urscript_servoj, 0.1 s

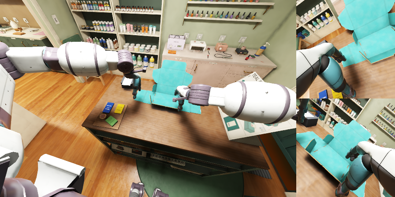R joints 92 48 -103 129 31 -69 82, 577 -72 149, 11 1 -99, 97 22 11, 108, tips 22 -5 154, 30 123 155, 6 124 154. L joints 100 59 -102 119 69 -72 72, 572 220 168, -32 -8 -94, -94 -11 32, 105, tips 22 5 153, 30 -118 157, 6 -123 155. Torso joints 562. Base. Head 14 49. Camera 112 19 660, 64 16 -75, 25 -97 0
servoj([1.6017, 0.8396, -1.7903, 2.2434, 0.5493, -1.1994, 1.4300]) # right
rq_move(23) # right
set_thumb([0.022, -0.005, 0.154]) # right
set_index([0.030, 0.123, 0.155]) # right
set_middle([0.006, 0.124, 0.154]) # right
servoj([1.7379, 1.0347, -1.7806, 2.0784, 1.1974, -1.2525, 1.2557]) # left
rq_move(31) # left
set_thumb([0.022, 0.005, 0.153]) # left
set_index([0.030, -0.118, 0.157]) # left
set_middle([0.006, -0.123, 0.155]) # left
set_torso([0.562])
set_base([0.000, 0.000, 0.0000])
set_head([0.2505, 0.8483])

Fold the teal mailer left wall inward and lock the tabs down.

servoj([1.5752, 0.8168, -1.7880, 2.2672, 0.4755, -1.2605, 1.5010]) # right
rq_move(37) # right
set_thumb([0.022, -0.001, 0.154]) # right
set_index([0.030, 0.120, 0.155]) # right
set_middle([0.006, 0.119, 0.154]) # right
servoj([1.7446, 1.0030, -1.7736, 2.0735, 1.2498, -1.3496, 1.4932]) # left
rq_move(41) # left
set_thumb([0.022, 0.001, 0.153]) # left
set_index([0.030, -0.117, 0.155]) # left
set_middle([0.006, -0.119, 0.155]) # left
set_torso([0.561])
set_head([0.2485, 0.8464])
